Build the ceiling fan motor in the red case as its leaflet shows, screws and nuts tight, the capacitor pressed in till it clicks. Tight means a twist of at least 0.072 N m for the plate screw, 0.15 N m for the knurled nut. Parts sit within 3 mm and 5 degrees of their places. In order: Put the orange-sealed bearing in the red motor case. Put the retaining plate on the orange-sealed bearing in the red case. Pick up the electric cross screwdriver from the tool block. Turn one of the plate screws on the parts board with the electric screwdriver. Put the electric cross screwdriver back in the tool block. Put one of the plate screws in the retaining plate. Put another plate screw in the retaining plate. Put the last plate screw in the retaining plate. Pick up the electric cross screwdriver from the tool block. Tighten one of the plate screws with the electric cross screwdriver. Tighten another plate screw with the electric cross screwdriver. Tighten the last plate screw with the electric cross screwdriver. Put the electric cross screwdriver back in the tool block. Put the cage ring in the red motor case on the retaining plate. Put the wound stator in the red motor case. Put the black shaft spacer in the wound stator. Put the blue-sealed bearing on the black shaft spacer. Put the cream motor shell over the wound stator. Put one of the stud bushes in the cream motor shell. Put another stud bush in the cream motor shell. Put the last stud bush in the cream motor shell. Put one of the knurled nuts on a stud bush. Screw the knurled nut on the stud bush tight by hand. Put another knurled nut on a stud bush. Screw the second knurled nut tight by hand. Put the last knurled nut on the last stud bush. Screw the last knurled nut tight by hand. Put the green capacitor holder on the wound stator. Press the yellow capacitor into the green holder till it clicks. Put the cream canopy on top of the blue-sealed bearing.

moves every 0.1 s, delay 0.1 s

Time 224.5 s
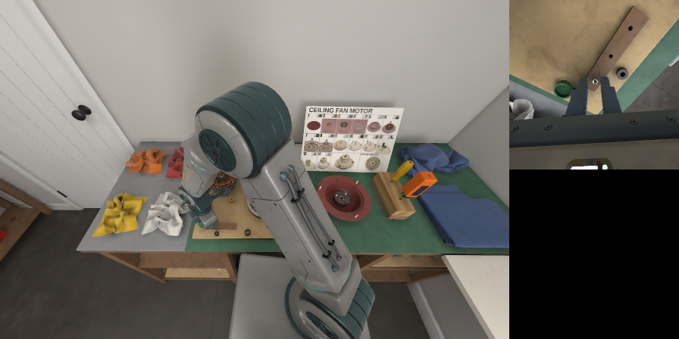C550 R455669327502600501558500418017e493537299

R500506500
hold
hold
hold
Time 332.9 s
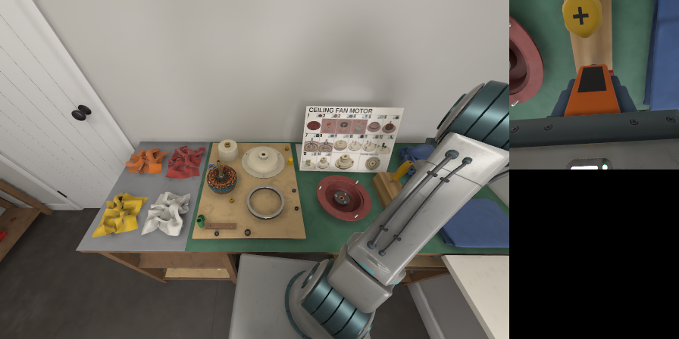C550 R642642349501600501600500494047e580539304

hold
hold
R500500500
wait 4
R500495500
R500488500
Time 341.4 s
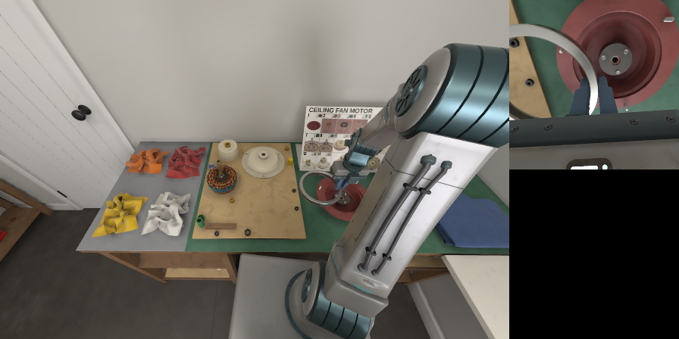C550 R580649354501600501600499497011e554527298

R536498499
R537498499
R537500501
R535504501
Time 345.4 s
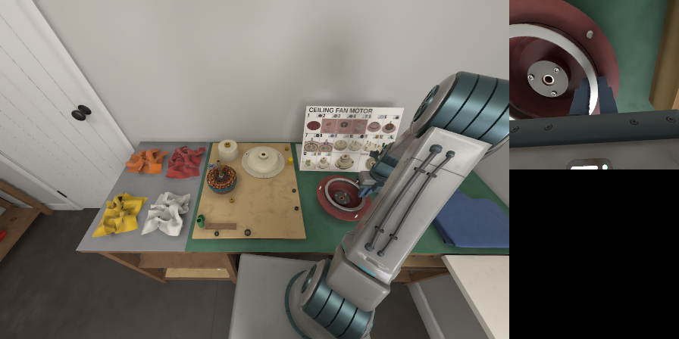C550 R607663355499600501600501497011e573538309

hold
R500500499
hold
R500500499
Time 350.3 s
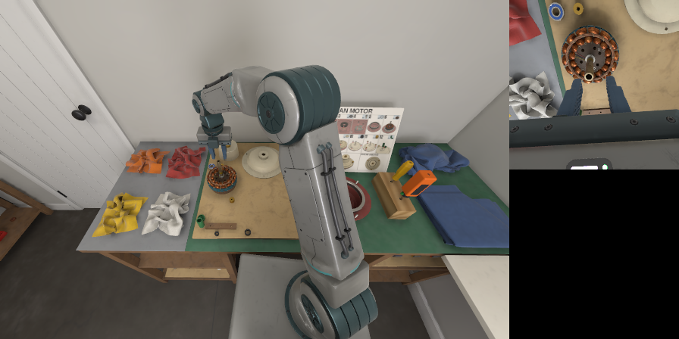C550 R462631378501600501600499497032e512537313

R501506500
R501502499
hold
hold
R501504500500500500503
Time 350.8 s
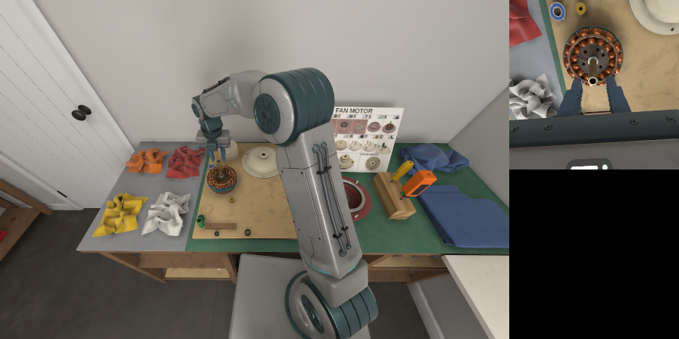C550 R461634378501600501600499497032e511538314

R500511500500500500496
R499521500
R498528499500500500491
R498532500
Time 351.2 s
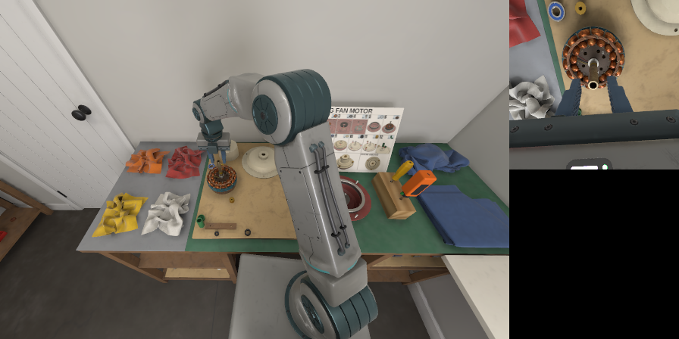C550 R461638378501600501600499497035e510539316

R498531500
R499523500
R501514499
R501506500
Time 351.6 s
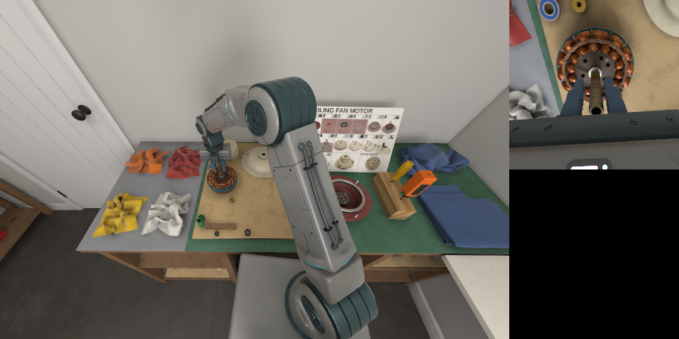C550 R460651377501600501600499497026e507544320

hold
hold
hold
R500499500500500500474
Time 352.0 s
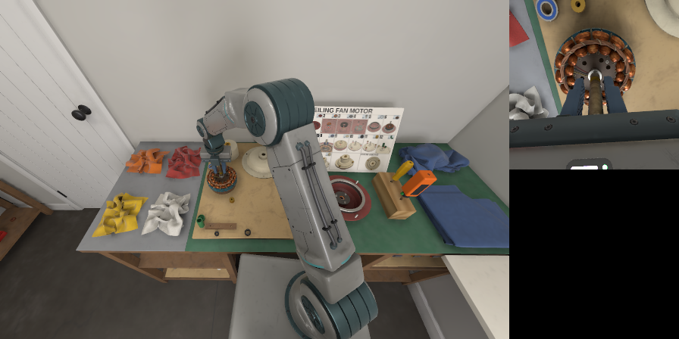C550 R460652378501600502600499497026e507544320

hold
hold
R499500500
hold
hold
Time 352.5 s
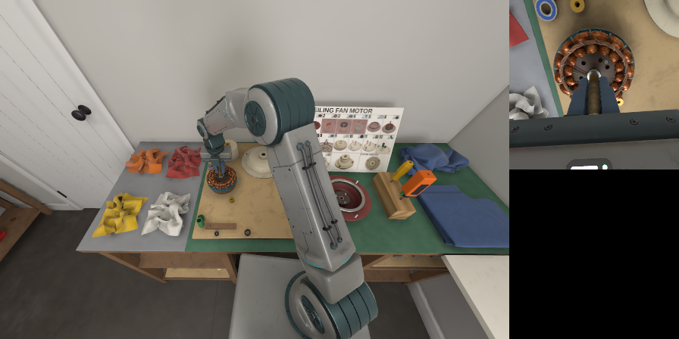C550 R460652378501600502600499497014e507544320

hold
hold
R498500500
hold
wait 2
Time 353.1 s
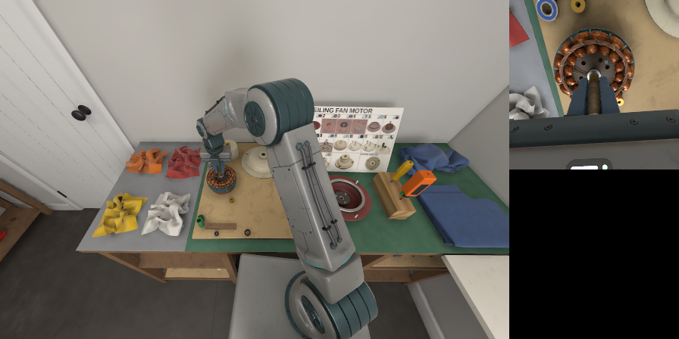C550 R460652378501600501600500497014e506545320

hold
R500496500
R500491499
R499481499
R499469499
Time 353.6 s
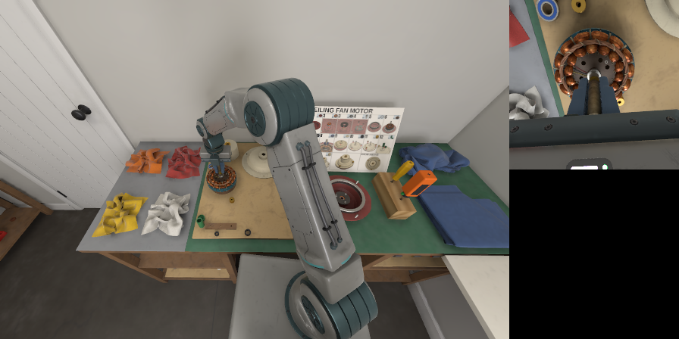C550 R460652377501600501600499497014e507544320

R500461500
R502455499
R506457499
R512463498
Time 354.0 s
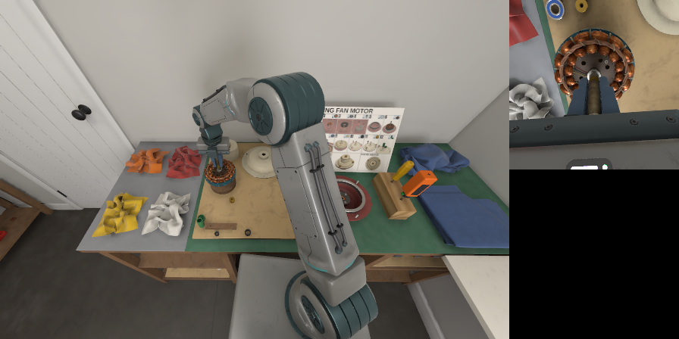C550 R460639377501600501600499497014e509540315

R522474496
R530482495500499500500
R536489494
R537493495500498500500
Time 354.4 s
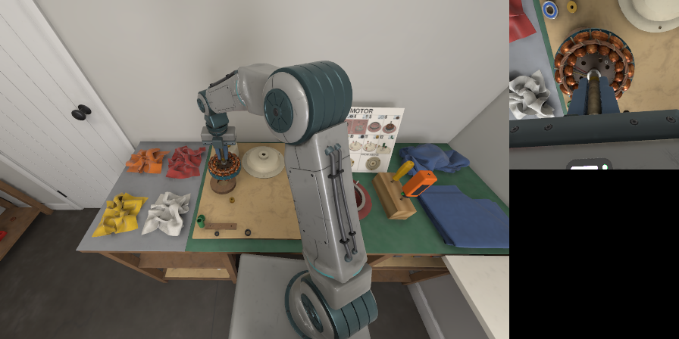C550 R468629376501600501600499498014e515534310

R537495495
R535495494500498500500
R534495493
R534495493500499500500
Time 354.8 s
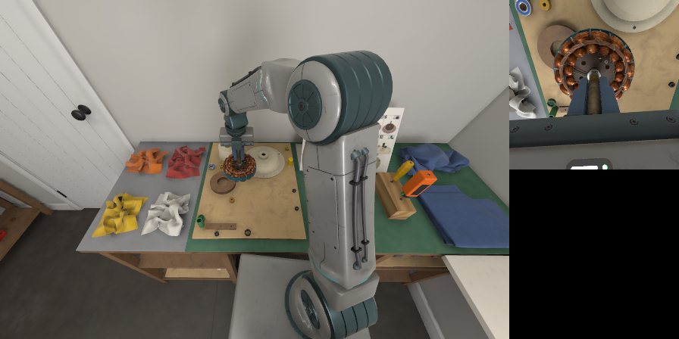C550 R484629374501600501600499501014e523529305

R536495493500498500500
R537495493
R537495492500499500500
R536495492500498500500
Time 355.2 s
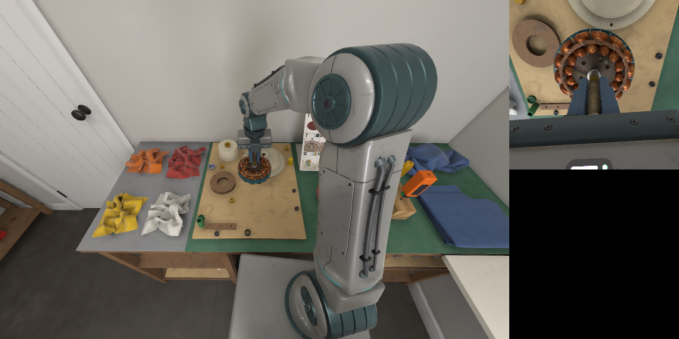C550 R498629371500600501600500503014e529526300

R536495494
R535494495500498500500
R535493495
R535493494500499500500
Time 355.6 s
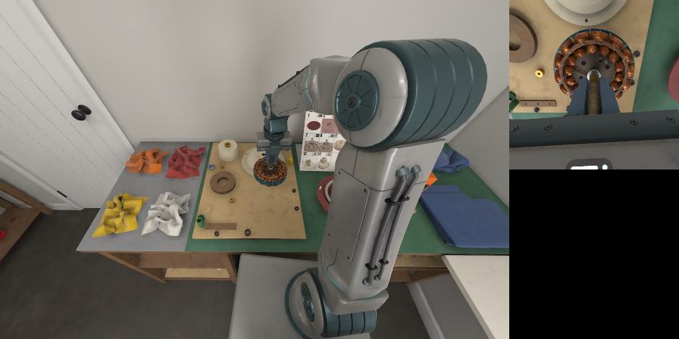C550 R513629368500600501600500506014e533524295

R534494494500499500500
R533495494500498500500
R534496494500498500500
R537495494
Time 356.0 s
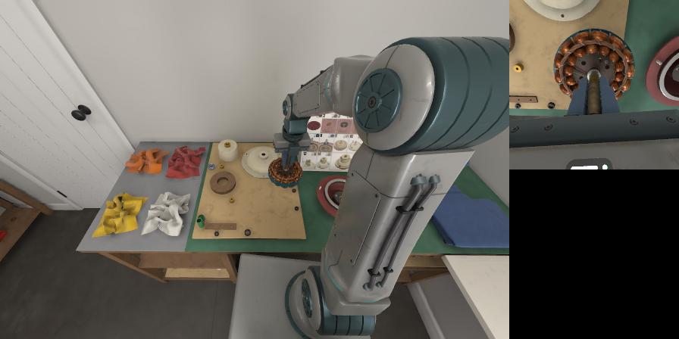C550 R528628366500600501600500509014e537522291

R538495494501499500500
R537495493500498499500
R536495492500498499500
R535495491500498500500
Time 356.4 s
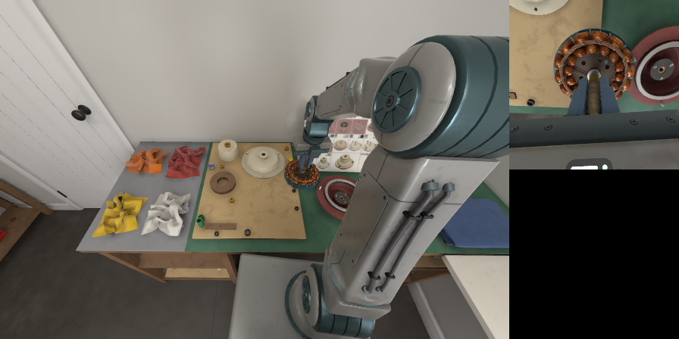C550 R544628364500600502599500511014e541522289

R535495491
R535495491500499500500
R535496492500498500500
R535497492
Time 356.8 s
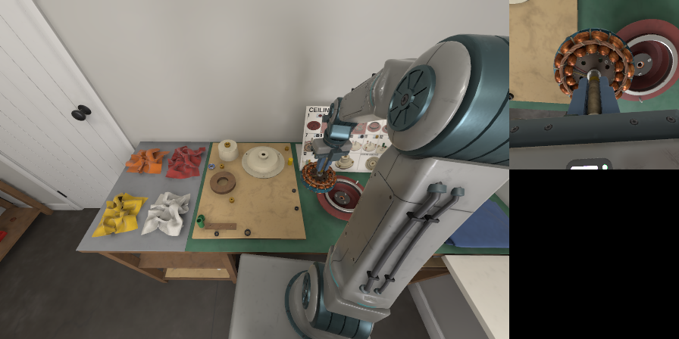C550 R559628360500600502599500513014e544521287

R534496493
R534495494
R534495494
R534496493
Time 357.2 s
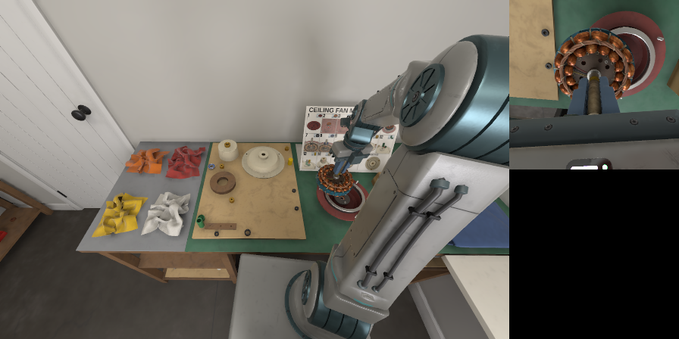C550 R573628357500600501599500515014e547522288

R531504494
R525513495
R514520497
R505521498
